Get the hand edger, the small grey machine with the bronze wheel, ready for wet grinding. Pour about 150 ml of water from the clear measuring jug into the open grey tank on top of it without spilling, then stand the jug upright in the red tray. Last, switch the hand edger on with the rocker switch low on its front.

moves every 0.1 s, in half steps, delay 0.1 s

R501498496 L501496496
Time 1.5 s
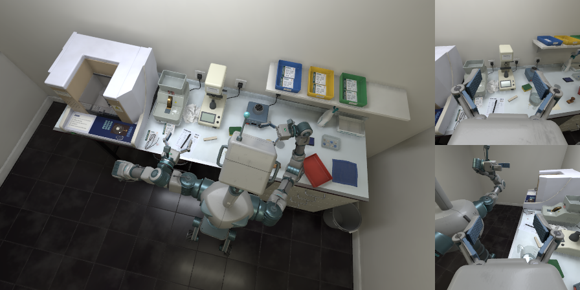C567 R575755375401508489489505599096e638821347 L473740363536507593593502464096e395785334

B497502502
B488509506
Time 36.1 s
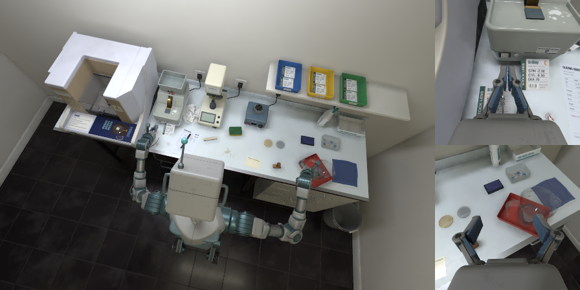C567 R666822357552558563579495439096e628836258 L410853432519548585598500478016e393867316

L487428458500500500540
L491442469500500500540
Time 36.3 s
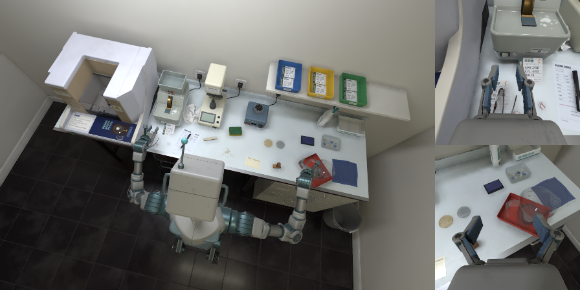C567 R666823357552558563579495439096e628836258 L409845426519548586598500478053e390865315

L495458481500500500534
L496478490
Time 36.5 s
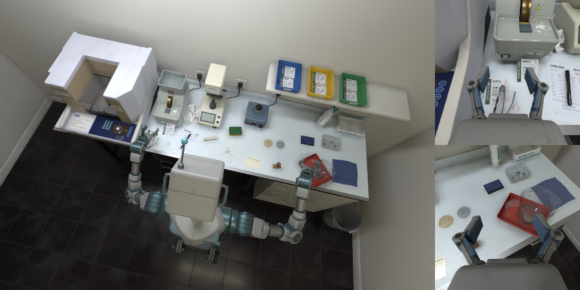C567 R666823357552558563579495439096e628836258 L409841424519548586598500478079e389864316

hold
hold
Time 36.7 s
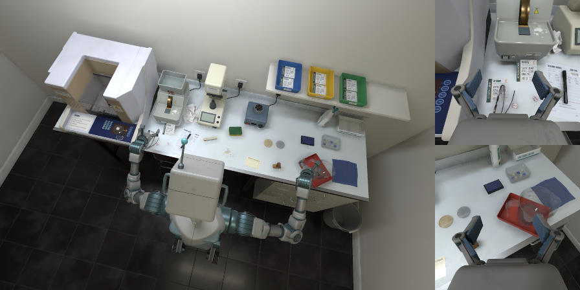C567 R666823357552558563579495439096e628836258 L409838423519548586598500478096e389863316

hold
hold
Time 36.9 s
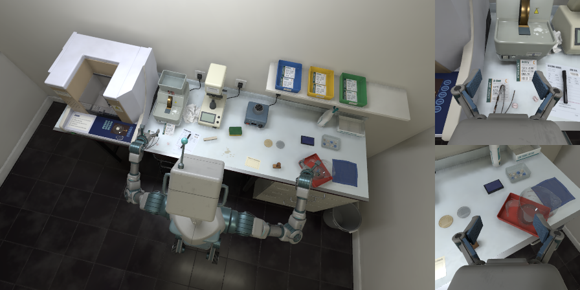C567 R666823357552558563579495439096e628836258 L408838423519548585598500478096e389863316

hold
hold
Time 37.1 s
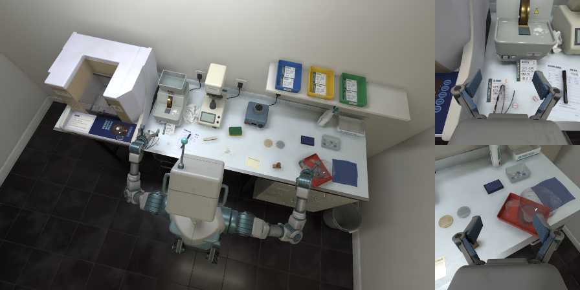C567 R666823357552558563579495439096e628836258 L408838423519548585598500478096e389863316

hold
hold
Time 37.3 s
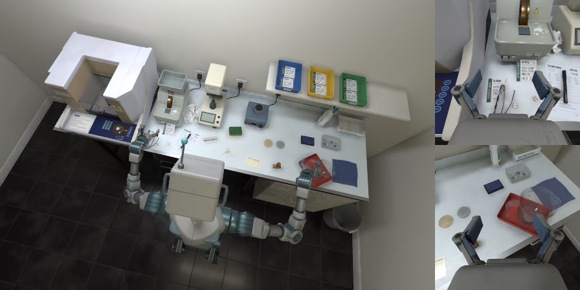C567 R666823357552558563579495439096e628836258 L408838423519548585598500478096e389863316

hold
hold
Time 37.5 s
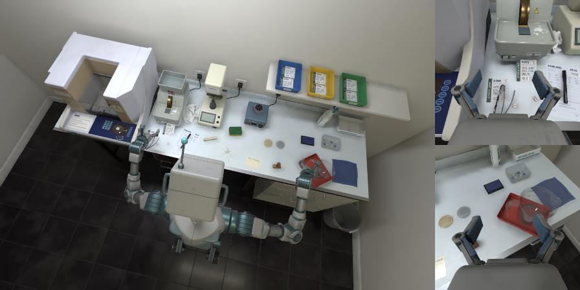C567 R666823357552558563579495439096e628836258 L408838423519548585598500478096e389863316

hold
hold
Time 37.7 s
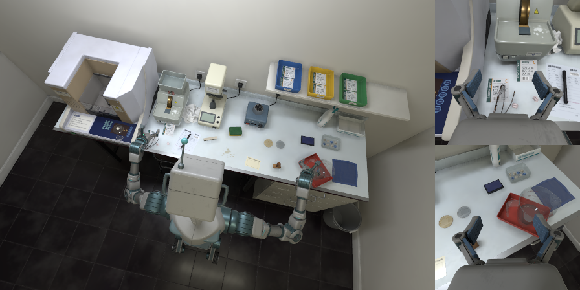C567 R666823357552558563579495439096e628836258 L408838423519548585598500478096e389863316

hold
hold
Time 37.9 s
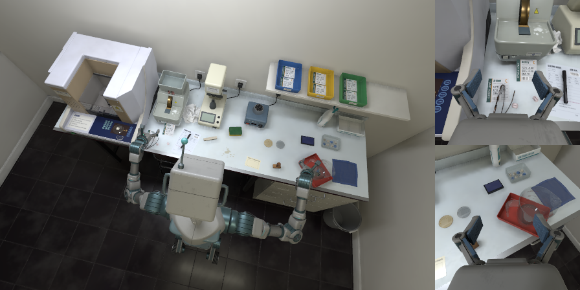C567 R666823357552558563579495439096e628836258 L408838423519548585598500478096e389863316

hold
hold
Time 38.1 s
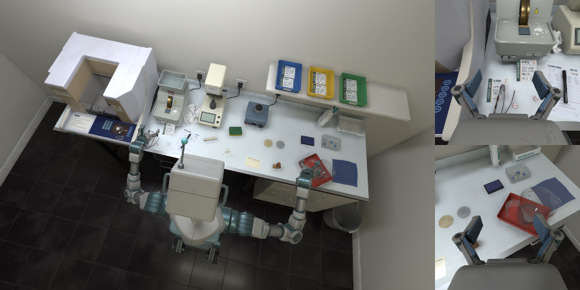C567 R666823357552558563579495439096e628836258 L408838423519548585598500478096e389863316

hold
hold
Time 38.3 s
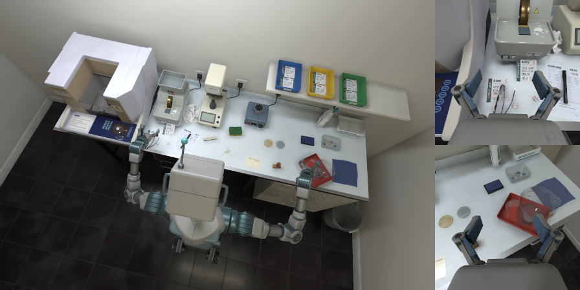C567 R666823357552558563579495439096e628836258 L408838423519548585598500478096e389863316

hold
hold
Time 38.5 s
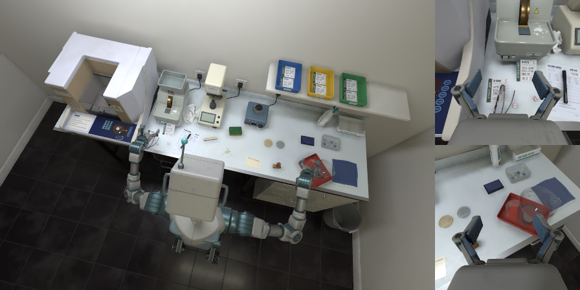C567 R666823357552558563579495439096e628836258 L408838423519548585598500478096e389863316

hold
hold
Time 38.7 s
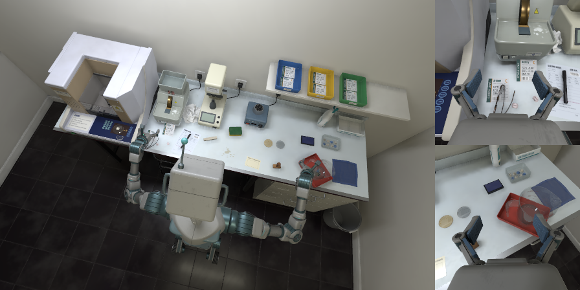C567 R666823357552558563579495439096e628836258 L408838423519548585598500478096e389863316

hold
hold
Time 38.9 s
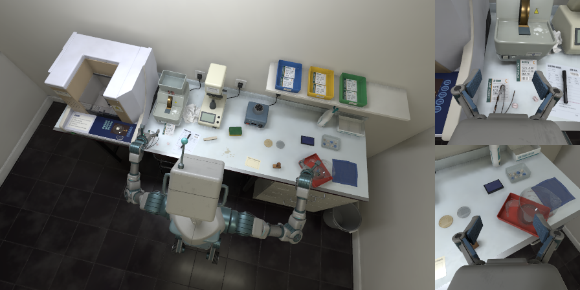C567 R666823357552558563579495439096e628836258 L408838423519548585598500478096e389863316

hold
hold
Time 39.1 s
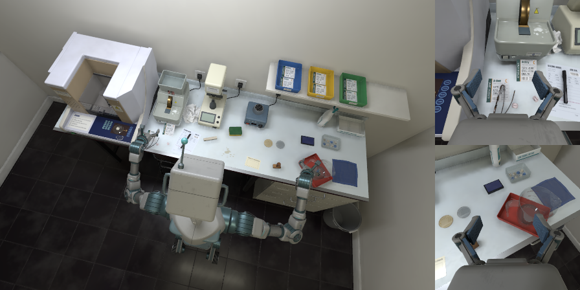C567 R666823357552558563579495439096e628836258 L408838423519548585598500478096e389863316

hold
hold
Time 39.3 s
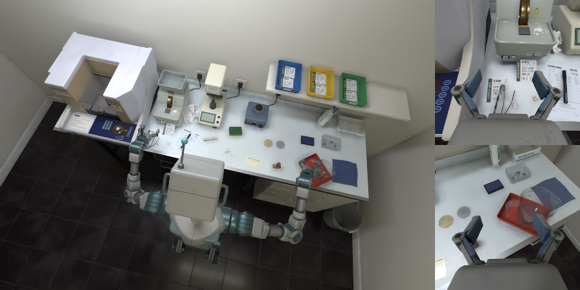C567 R666823357552558563579495439096e628836258 L408838423519548585598500478096e389863316

hold
hold
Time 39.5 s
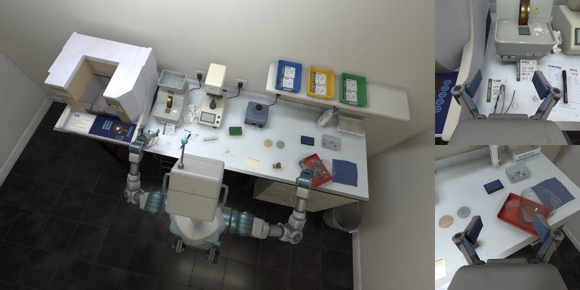C567 R666823357552558563579495439096e628836258 L408838423519548585598500478096e389863316

hold
hold
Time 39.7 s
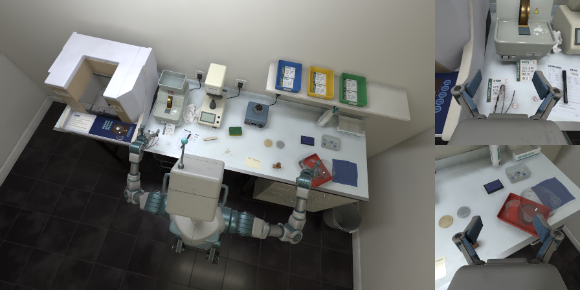C567 R666823357552558563579495439096e628836258 L408838423519548585598500478096e389863316

hold
hold
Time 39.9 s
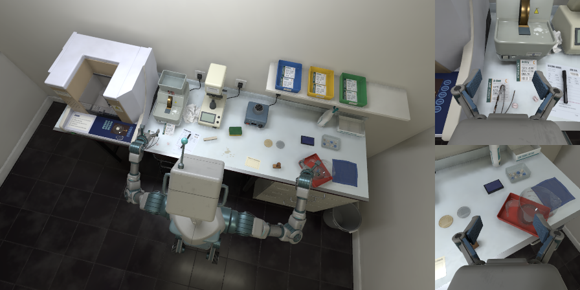C567 R666823357552558563579495439096e628836258 L408838423519548585598500478096e389863316

hold
hold
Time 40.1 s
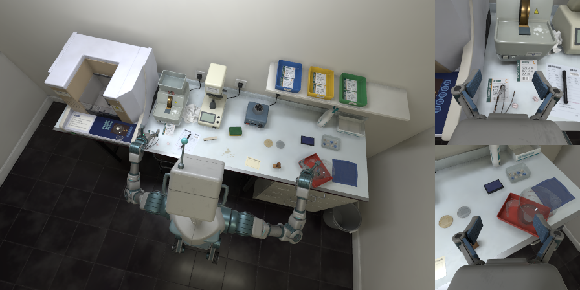C567 R666823357552558563579495439096e628836258 L408838423519548585598500478096e389863316

hold
hold
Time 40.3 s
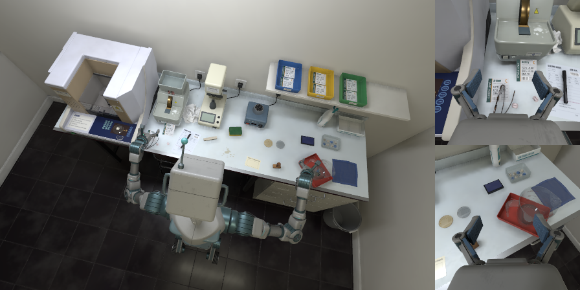C567 R666823357552558563579495439096e628836258 L408838423519548585598500478096e389863316

hold
hold
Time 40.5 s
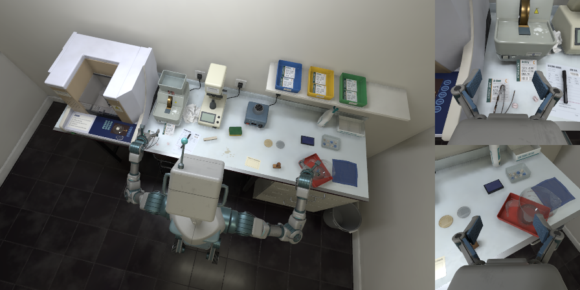C567 R666823357552558563579495439096e628836258 L408838423519548585598500478096e389863316

hold
hold
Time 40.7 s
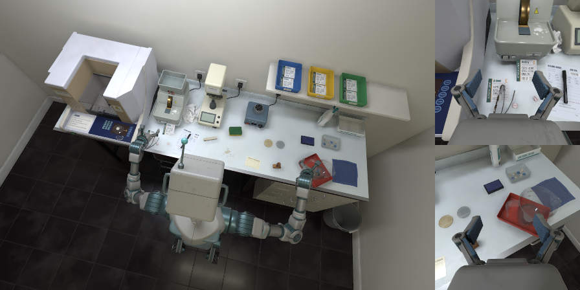C567 R666823357552558563579495439096e628836258 L408838423519548585598500478096e389863316

hold
hold
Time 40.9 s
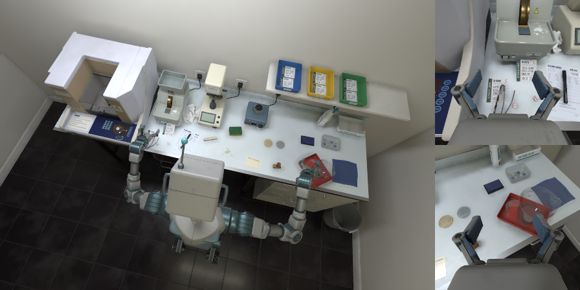C567 R666823357552558563579495439096e628836258 L408838423519548585598500478096e389863316

hold
hold
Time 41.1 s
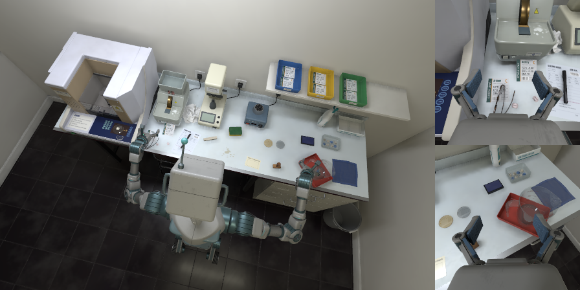C567 R666823357552558563579495439096e628836258 L408838423519548585598500478096e389863316

hold
hold
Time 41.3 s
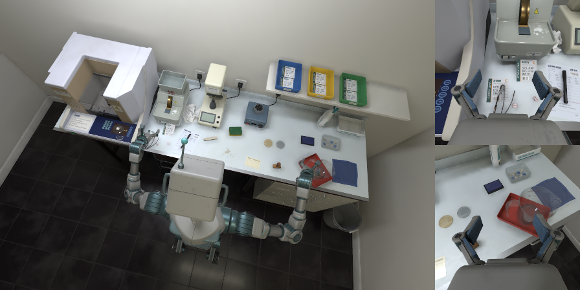C567 R666823357552558563579495439096e628836258 L408838423519548585598500478096e389863316

hold
hold
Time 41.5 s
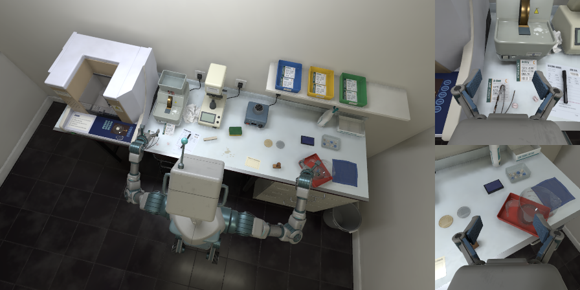C567 R666823357552558563579495439096e628836258 L408838423519548585598500478096e389863316

hold
hold
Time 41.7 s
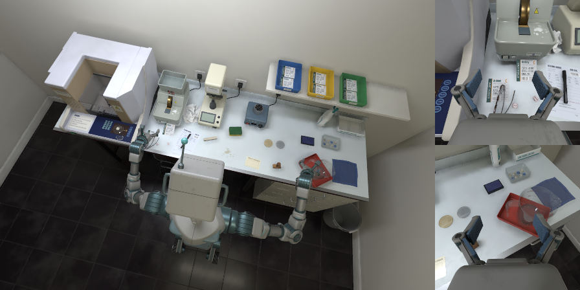C567 R666823357552558563579495439096e628836258 L408838423519548585598500478096e389863316

hold
hold
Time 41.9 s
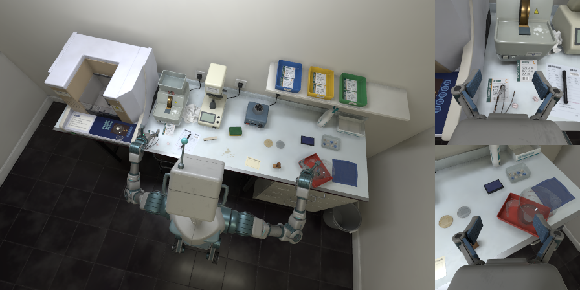C567 R666823357552558563579495439096e628836258 L408838423519548585598500478096e389863316

hold
hold
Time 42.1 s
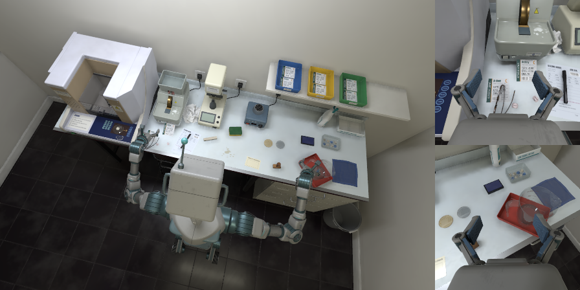C567 R666823357552558563579495439096e628836258 L408838423519548585598500478096e389863316

hold
hold
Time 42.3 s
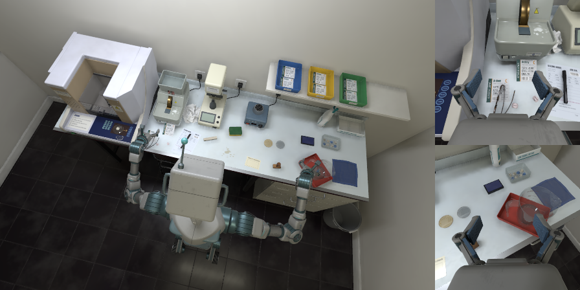C567 R666823357552558563579495439096e628836258 L408838423519548585598500478096e389863316

done
